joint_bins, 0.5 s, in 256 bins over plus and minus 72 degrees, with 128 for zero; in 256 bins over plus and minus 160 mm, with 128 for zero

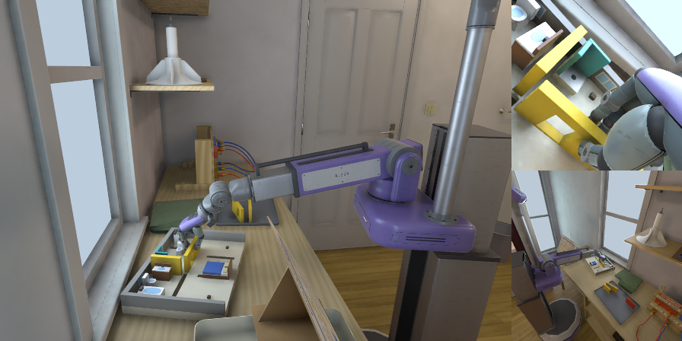R joints -13 80 110 -18 -47 18, 723 116 883, -3 -13 -99, 100 0 -3, 10, tips 15 34 122, 24 59 122, 7 59 123, -8 29 71, -17 31 64. Torso joints 692. Base. Camera 424 1068 1471, 8 -95 -30, -100 -9 1

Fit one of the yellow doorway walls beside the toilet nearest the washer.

128 128 128 128 128 128 33 128 124 130 128 130 128 128 131 129 127 128 129 128 128 128 128 128 128 128
